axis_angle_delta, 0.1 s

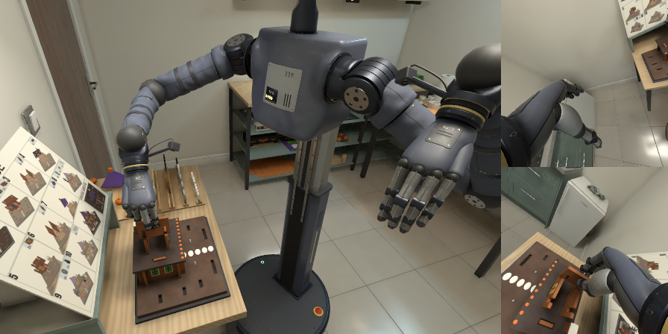R 530 -51 207, 0 3 -100, 41 91 3, 2, tips 15 38 124, 23 55 126, 6 55 125, -10 42 56, -22 41 51. L 288 426 448, 0 0 -100, -100 0 0, 96, tips 15 12 123, 21 -106 124, 4 -106 125, -13 -107 122, -28 -104 102. Base. Camera 720 514 731, -58 -61 -54, -73 68 3

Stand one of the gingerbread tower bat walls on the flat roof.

right position: -0.1 0.0 -0.5; rotation: -0.68 -0.62 0.38 0.1; gripper: 0.0; thumb: 0.1 1.2 -0.5; index: -0.1 -0.6 -0.3; middle: -0.1 -0.6 -0.3; ring: 0.0 0.0 0.0; little: 0.0 0.0 0.0
left position: 0.0 0.0 0.0
base: 0.0 0.0 0.0
